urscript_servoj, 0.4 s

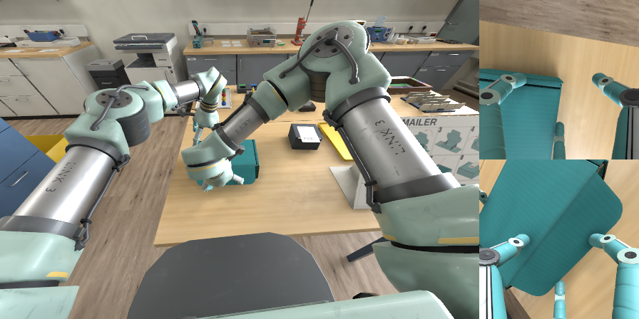R joints 113 -1 -119 117 -132 88 90, 458 15 69, 49 -11 -86, -87 -10 -48, 101, tips 0 -58 147, 51 29 146, -51 31 146. L joints 98 2 -106 48 -125 112 44, 647 91 90, 8 27 -96, 80 55 22, 109, tips 0 63 147, 54 -31 147, -55 -31 147. Torso joints 326. Base. Head -6 46. Camera 106 -8 512, 69 -7 -72, -10 -100 0
servoj([1.9762, -0.0107, -2.0726, 2.0421, -2.3044, 1.5272, 1.5791]) # right
rq_move(74) # right
set_thumb([0.000, -0.058, 0.147]) # right
set_index([0.051, 0.029, 0.146]) # right
set_middle([-0.051, 0.031, 0.146]) # right
servoj([1.7046, 0.0299, -1.8443, 0.8314, -2.1821, 1.9516, 0.7659]) # left
rq_move(59) # left
set_thumb([0.000, 0.063, 0.147]) # left
set_index([0.054, -0.031, 0.147]) # left
set_middle([-0.055, -0.031, 0.147]) # left
set_torso([0.326])
set_base([0.000, 0.000, 0.0000])
set_head([-0.0995, 0.7986])

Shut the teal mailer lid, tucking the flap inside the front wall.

servoj([1.9793, -0.1147, -2.1732, 2.0994, -2.5340, 1.6310, 1.7856]) # right
rq_move(79) # right
set_index([0.049, 0.028, 0.147]) # right
set_middle([-0.051, 0.026, 0.146]) # right
servoj([1.7026, 0.0305, -1.8434, 0.8326, -2.1829, 1.9479, 0.7674]) # left
rq_move(57) # left
set_index([0.054, -0.032, 0.147]) # left
set_middle([-0.055, -0.032, 0.146]) # left
